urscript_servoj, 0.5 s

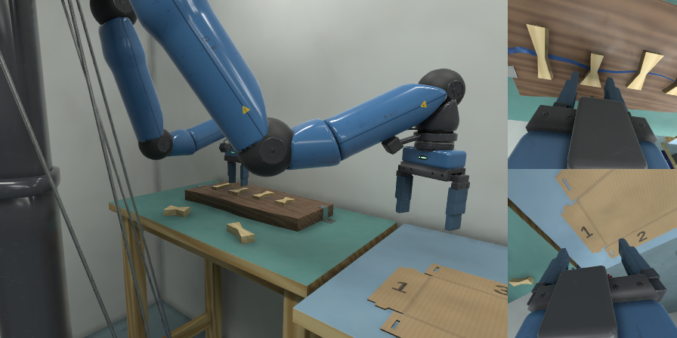R joints 16 26 88 0 -114 -16, 561 -353 159, 0 0 -100, 0 -100 0, 94. L joints 17 9 99 0 -108 6, 471 338 85, 0 0 -100, 39 -92 0, 50. Torso joints 791. Base. Camera 15 -753 352, 42 89 -18, 90 -43 1
servoj([0.2801, 0.4616, 1.5292, 0.0009, -1.9898, -0.2797]) # right
rq_move(0) # right
servoj([0.3036, 0.1649, 1.7263, -0.0007, -1.8903, 0.1003]) # left
rq_move(120) # left
set_torso([0.791])
set_base([0.000, 0.000, 0.0000])

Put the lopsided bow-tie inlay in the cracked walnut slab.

servoj([0.2789, 0.4634, 1.5242, 0.0003, -1.9875, -0.2788]) # right
servoj([0.3032, -0.0496, 2.0235, -0.0007, -1.9768, 0.1006]) # left
set_base([0.000, 0.000, -0.0002])
